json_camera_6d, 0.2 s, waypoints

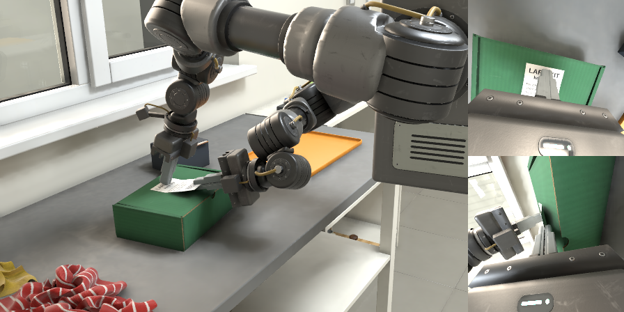R -71 58 1195, -86 14 50, 28 94 22, 0. L -151 49 1234, -27 84 46, 44 -32 84, 0. Base. Camera 547, -4 -94 -34
{"right": {"position": [-0.071, 0.058, 1.195], "rotation": [0.434, -0.324, 0.841, 0.277, 0.936, 0.218], "gripper": 0.000}, "left": {"position": [-0.151, 0.049, 1.234], "rotation": [-0.859, -0.428, 0.281, 0.435, -0.320, 0.841], "gripper": 0.000}, "base": [0.000, 0.000, 0.000]}

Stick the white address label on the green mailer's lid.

{"right": {"position": [-0.071, 0.055, 1.194], "rotation": [0.438, -0.324, 0.839, 0.278, 0.936, 0.216], "gripper": 0.014}, "left": {"position": [-0.151, 0.054, 1.236], "rotation": [-0.859, -0.426, 0.282, 0.435, -0.321, 0.841], "gripper": 0.000}, "base": [0.000, 0.000, -0.001]}
